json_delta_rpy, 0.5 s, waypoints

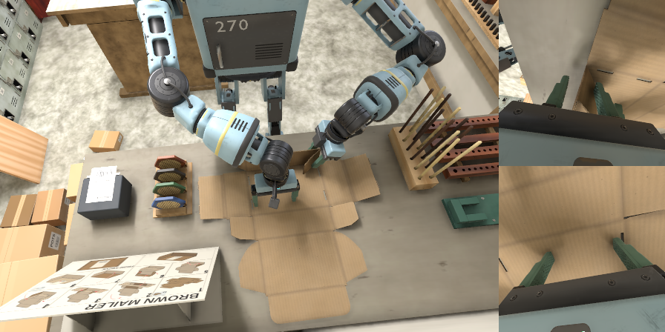R 528 33 16, 14 1 -99, 6 -100 0, 106. L 404 172 39, 2 -33 -94, 100 5 1, 46. Base. Camera 838 -39 840, -47 0 -89, 8 100 -4

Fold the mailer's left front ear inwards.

{"right": {"position": {"x": -2.3, "y": 0.2, "z": -13.9}, "rotation": {"roll": -0.3, "pitch": 0.5, "yaw": 0.3}, "grip": 0.97}, "left": {"position": {"x": 2.0, "y": -0.2, "z": -2.0}, "rotation": {"roll": -0.2, "pitch": 0.3, "yaw": 0.0}, "grip": 0.00}, "base": {"forward": 0.0, "left": -0.1, "turn_left": 0.0}}
